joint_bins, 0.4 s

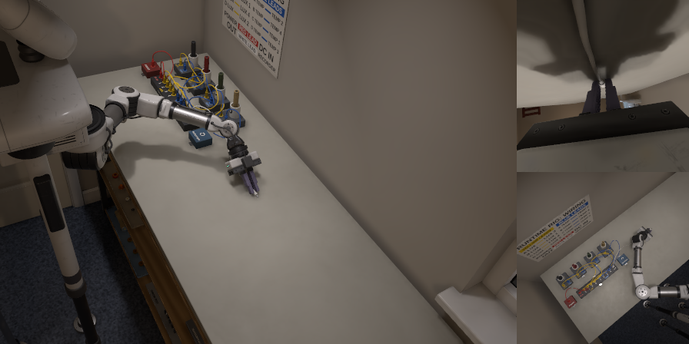R joints -61 76 99 101 -117 -51 -120, 742 -100 865, 7 -76 -64, 100 8 0, 11. Torso joints 661. Base. Camera 81 -1036 2047, 42 59 -69, 86 -50 10

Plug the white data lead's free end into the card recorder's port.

128 156 114 134 115 105 122 0 129 128 128 128
